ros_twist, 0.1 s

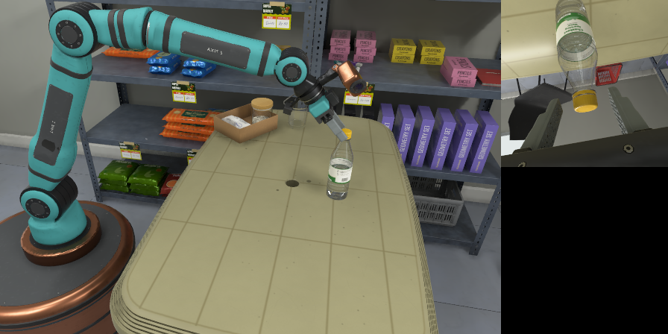R 780 -585 936, 50 -40 -77, 63 78 0, 60. Camera 54 -1248 1405, 46 71 -53, 84 -54 0

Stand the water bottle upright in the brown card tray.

twist: {linear: {x: 0.037, y: -0.032, z: -0.050}, angular: {x: 0.00, y: 0.00, z: 0.00}}
gripper: {position: 0.060}
